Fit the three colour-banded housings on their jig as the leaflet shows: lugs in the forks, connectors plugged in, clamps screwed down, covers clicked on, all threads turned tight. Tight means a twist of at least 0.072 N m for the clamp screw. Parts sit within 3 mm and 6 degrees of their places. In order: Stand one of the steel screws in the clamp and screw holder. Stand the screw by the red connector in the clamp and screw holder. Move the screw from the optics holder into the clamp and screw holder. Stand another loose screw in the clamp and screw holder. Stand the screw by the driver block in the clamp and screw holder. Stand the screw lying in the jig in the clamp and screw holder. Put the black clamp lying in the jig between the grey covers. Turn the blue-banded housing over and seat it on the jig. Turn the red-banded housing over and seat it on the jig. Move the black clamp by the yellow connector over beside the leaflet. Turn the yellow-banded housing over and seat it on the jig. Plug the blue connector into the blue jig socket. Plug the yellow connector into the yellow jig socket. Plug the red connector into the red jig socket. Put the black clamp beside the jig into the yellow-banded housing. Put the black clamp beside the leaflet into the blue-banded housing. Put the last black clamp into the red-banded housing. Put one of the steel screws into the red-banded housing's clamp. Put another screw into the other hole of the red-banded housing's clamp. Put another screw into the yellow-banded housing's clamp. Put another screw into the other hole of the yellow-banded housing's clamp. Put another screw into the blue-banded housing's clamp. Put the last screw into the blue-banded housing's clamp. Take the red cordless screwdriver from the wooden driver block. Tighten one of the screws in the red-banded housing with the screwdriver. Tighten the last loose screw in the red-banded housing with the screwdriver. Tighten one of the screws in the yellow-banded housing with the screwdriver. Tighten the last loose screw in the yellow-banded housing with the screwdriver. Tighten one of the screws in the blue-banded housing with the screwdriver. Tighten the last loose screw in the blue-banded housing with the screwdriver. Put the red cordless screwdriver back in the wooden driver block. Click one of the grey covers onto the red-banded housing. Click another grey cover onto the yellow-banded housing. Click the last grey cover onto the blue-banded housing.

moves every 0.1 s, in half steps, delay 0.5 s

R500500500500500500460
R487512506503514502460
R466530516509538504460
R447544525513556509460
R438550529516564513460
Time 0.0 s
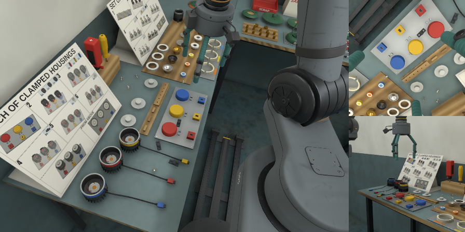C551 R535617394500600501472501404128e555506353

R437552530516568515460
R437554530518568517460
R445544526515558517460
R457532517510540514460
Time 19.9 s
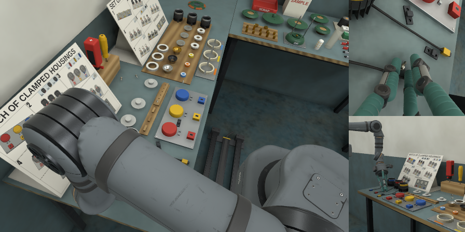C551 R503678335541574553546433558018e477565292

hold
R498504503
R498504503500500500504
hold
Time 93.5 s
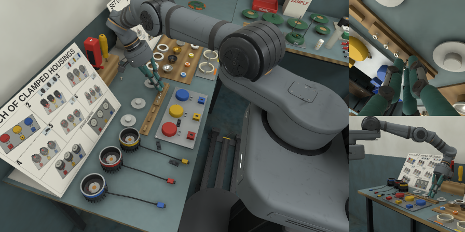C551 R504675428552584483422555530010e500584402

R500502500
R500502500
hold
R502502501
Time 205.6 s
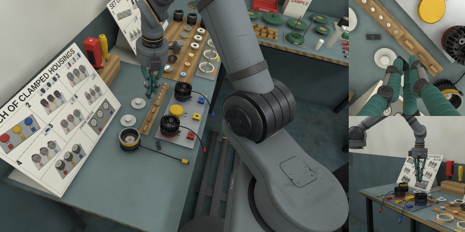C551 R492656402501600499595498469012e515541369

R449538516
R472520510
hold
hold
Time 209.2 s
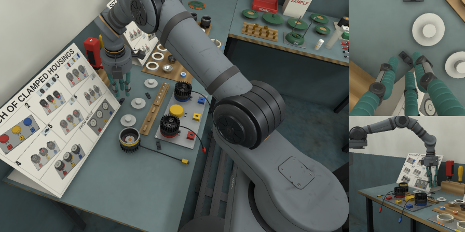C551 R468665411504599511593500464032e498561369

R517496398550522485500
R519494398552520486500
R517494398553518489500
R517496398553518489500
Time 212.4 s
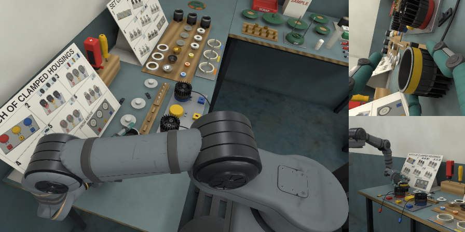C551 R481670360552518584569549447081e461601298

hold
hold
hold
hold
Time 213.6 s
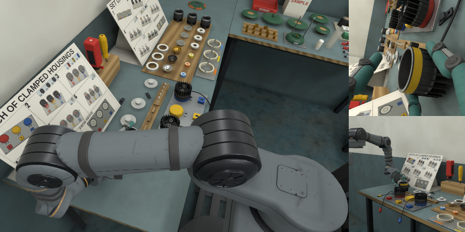C551 R480667360549532581566548442080e459586300

R502504494456502531500
R502508497455502532500
R501512496456500534500
R501518496456498534500
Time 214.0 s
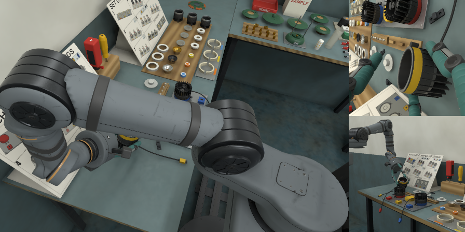C551 R481663359538566565557538428080e467557310

R501520498456496534500
R500524500455496535500
R502528501457496536500
R502530501459496533500
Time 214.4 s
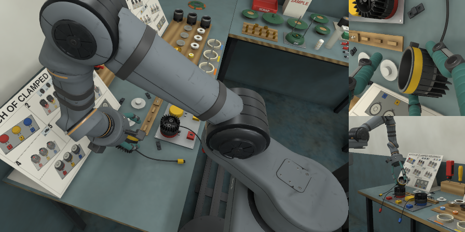C551 R481665358519590540549526417080e482542325

R501530498461494530500
R498524499475496520500
R498516499489498509500
R498508499
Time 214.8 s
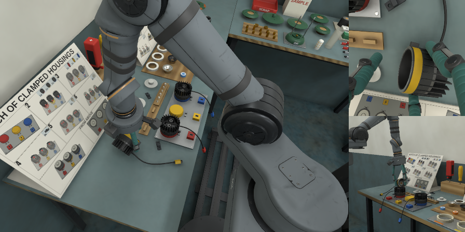C551 R481670358494599511547512413080e500540344

R500502500499500502513
hold
hold
hold
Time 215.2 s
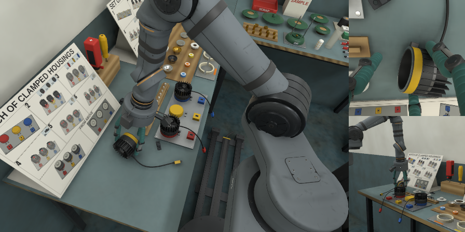C551 R482675358480598492548503412080e509546356

hold
hold
R500500500504500498500
R500498500515502488500
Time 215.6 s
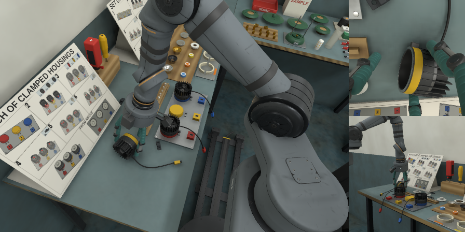C551 R481676358479597492548503412091e510547356

R500494500527504477500
R497490498534504467500
R498490499535504461500
R497490498535502458500
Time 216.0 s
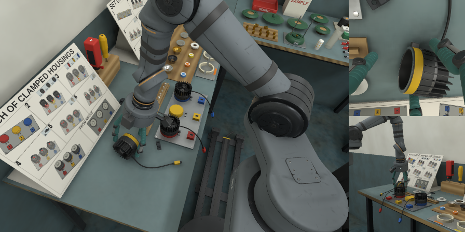C551 R482676358479598492548503412093e510547356

R499490497533500457500
R501490496532498454500
R498490496531496453500
R496490495531496456500
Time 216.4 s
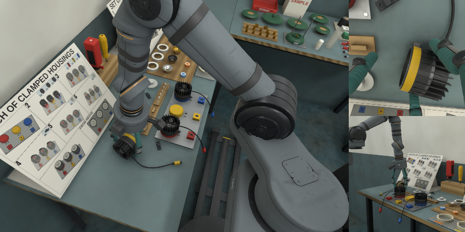C551 R481674358501599514547512413093e493543343

R494492494533494457500
R494492494535490458500
R493492496537488462500
R493492496539488466500
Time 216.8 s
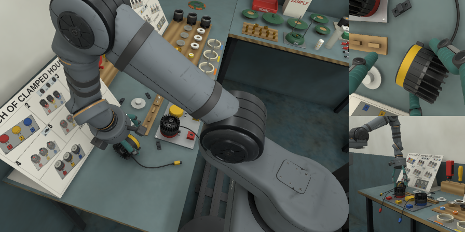C551 R481672358531588535553515416093e474551327

R494494494543486468500
R493496493543486471500
R493496493544486474500
R496496492540486476500
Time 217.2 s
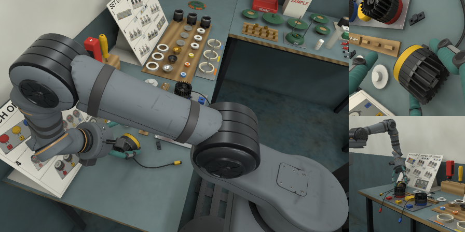C551 R480670357552564556562516423093e462568312

R497498493532488480500
R498500496519492489500
R500500500508496496477
R499498502
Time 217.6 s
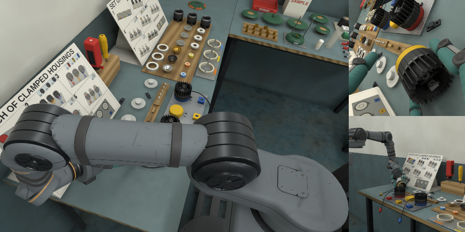C551 R478669355557532575573523435093e458592299

R500496500
R500496500
hold
hold
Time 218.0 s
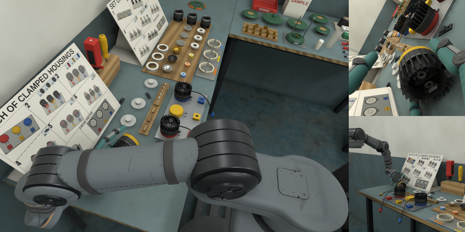C551 R478669354555514582578525443093e460604294

hold
hold
hold
hold
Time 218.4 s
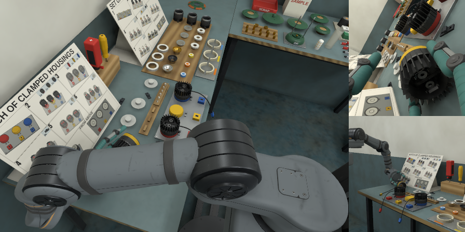C551 R478668355555514582578525443083e460604293

hold
hold
R498474503485494505500
R498450506468488508500
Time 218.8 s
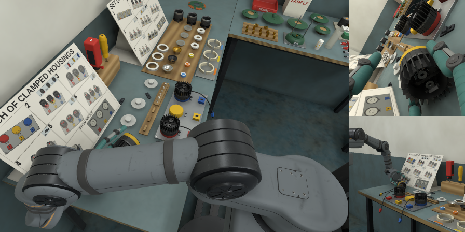C551 R478668355555514582578525443082e460604293

R503446507456488509500
R506454509450488510500e529338540
R508464510447486511500e551348553
R516474513447484511500
R527480510447484511500
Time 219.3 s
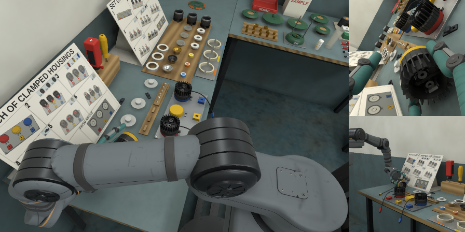C551 R477663355550525583581521445082e458589294

R535482509446484510500
R546486511446484510500
R552490512446484510500
R556492510446484510500
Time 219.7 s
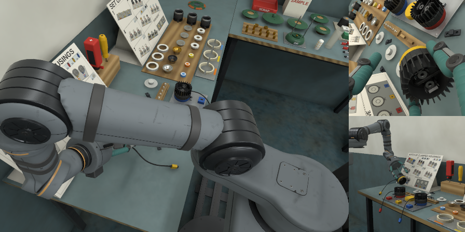C551 R479656358536559572586508450082e467556304

R555492507446484510500
R544494505453484510500
R530496505463488509500
R522496503468490505500
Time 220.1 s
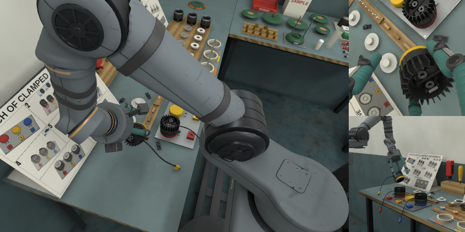C551 R488653360522585547592498461082e488533321

R518496502471490505500
R514498504468488508500e549506554
R511498505465488510500e549512564
R512496515466490509500e544518565
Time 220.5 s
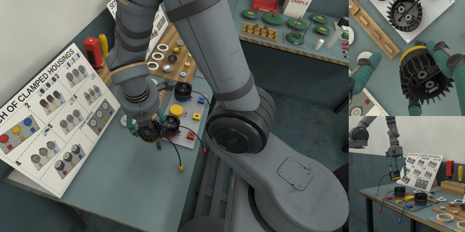C551 R498651361511598517596494473082e506524337

R520498549480494506500
R533500581
R542500600499500502500
R543500605
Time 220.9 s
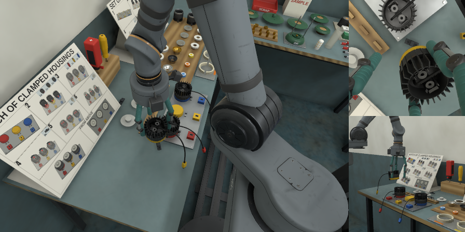C551 R501651362506600496598493483082e516524347

R542502604
R539506597
R534518587
R528530574
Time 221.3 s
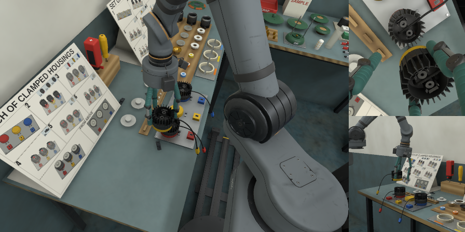C551 R508650377504599486599494487082e524529361

R517540550
R508540527
R502524511
hold
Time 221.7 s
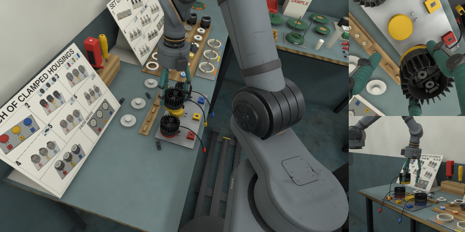C551 R516652396504599486599494487082e530534370

hold
R499498497
hold
hold
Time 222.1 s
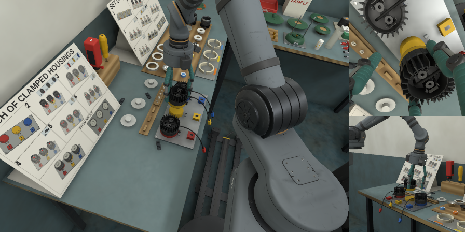C551 R519660406504599486599494487082e532543379

hold
hold
hold
hold
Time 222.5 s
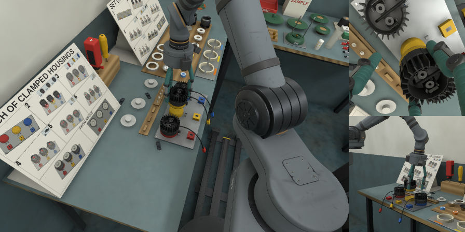C551 R519660406504599487599494487082e532543379

hold
hold
R502518501
R503538499
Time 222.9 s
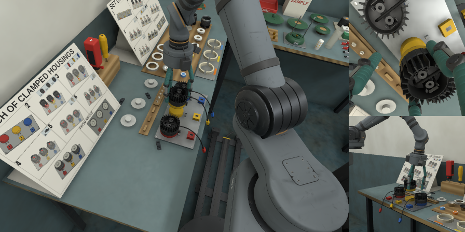C551 R519660405504599487599494487082e532543379

R502546501
R503540502502502501500
R503528499
R503518499
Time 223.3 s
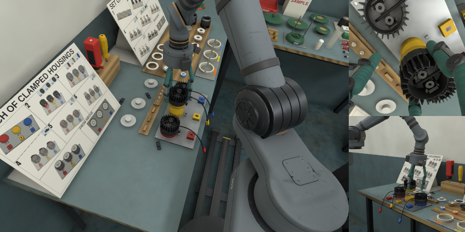C551 R519661405504599487599494487082e532544380

R500516500
R499516502
R500512500
R500508500
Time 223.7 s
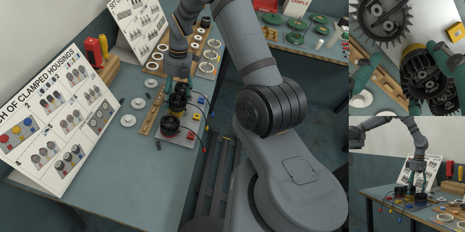C551 R520670406504599487599494486082e531549382

R500508500
R500508500
R500506500
hold
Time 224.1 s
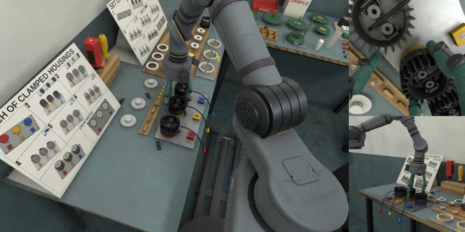C551 R520674406504599487599494486082e530552384

hold
hold
hold
R500502500499500502512
